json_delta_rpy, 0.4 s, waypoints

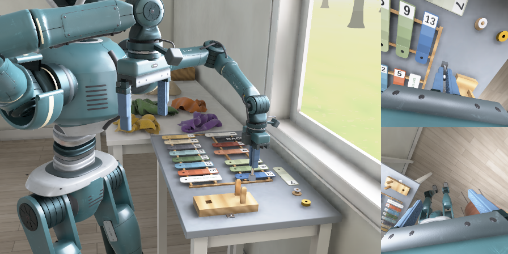R 376 -179 412, 0 0 -100, 0 -100 0, 110. L 388 400 96, 1 0 -100, 78 -63 1, 8. Base. Camera 869 -810 668, -49 81 -33, 85 53 3

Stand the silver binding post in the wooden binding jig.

{"right": {"position": {"x": 0.0, "y": -0.2, "z": -0.1}}, "left": {"position": {"x": -31.0, "y": -114.0, "z": 62.4}, "rotation": {"roll": -0.2, "pitch": 0.2, "yaw": -2.3}, "grip": 0.05}, "base": {"forward": -0.1, "left": 0.0, "turn_left": 0.0}}
